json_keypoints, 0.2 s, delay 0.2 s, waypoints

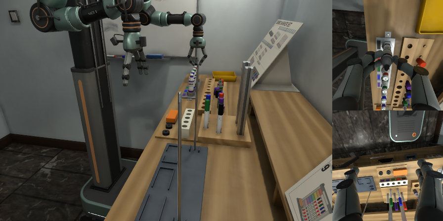R 243 -241 998, 0 0 -100, 0 100 0, 126, tips 0 -75 146, 12 74 147, -12 74 147. L 353 357 925, 0 0 -100, 100 10 0, 19, tips 0 19 145, 12 -17 146, -12 -18 146. Base. Camera 582 -932 1201, -29 87 -41, 95 31 -2
{"right": {"points": [242.8, -240.8, 1117.7, 242.6, -314.0, 997.8, 242.6, -167.9, 997.6], "thumb": [0.0, -74.9, 145.6], "index": [11.5, 73.6, 146.7], "middle": [-11.5, 73.6, 146.7]}, "left": {"points": [353.7, 357.0, 1045.4, 372.8, 358.5, 925.3, 333.9, 354.7, 925.4], "thumb": [0.0, 18.5, 145.3], "index": [11.5, -17.1, 146.4], "middle": [-11.5, -18.1, 146.3]}, "base": [0.0, 0.0, 0.000]}

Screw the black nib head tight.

{"right": {"points": [243.6, -240.8, 1117.4, 243.4, -314.0, 997.5, 243.5, -167.9, 997.4]}, "left": {"points": [353.0, 357.4, 1046.5, 373.7, 365.3, 926.4, 331.7, 348.2, 926.6], "thumb": [0.0, 22.5, 145.5], "index": [11.5, -20.6, 146.4], "middle": [-11.5, -21.8, 146.3]}, "base": [-0.4, -0.5, 0.000]}
